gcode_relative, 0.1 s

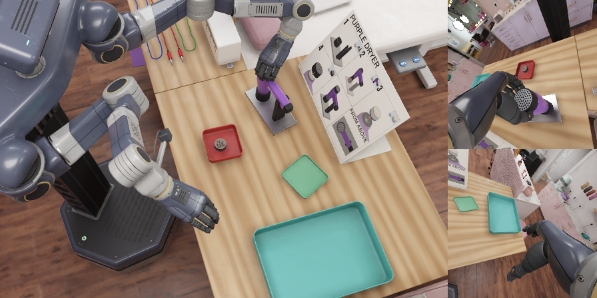R 473 -135 391, 0 0 -100, 100 0 0, 96, tips 15 -12 123, 21 106 124, 4 106 125, -13 107 122, -28 104 102. L 497 445 184, 0 0 -100, 34 94 0, 52, tips 15 -12 125, 21 -80 125, 4 -79 125, -12 -73 121, -28 -75 109. Base. Camera 643 -412 1450, -13 39 -91, 94 34 1

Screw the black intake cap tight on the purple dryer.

T2 G91 G1 X0.0 Y0.0 Z0.0 A0.0 B0.0 C0.0 S37.9
T2 M100 (thumb) 0.0 2.8 0.1
T2 M100 (index) 0.2 -1.9 0.2
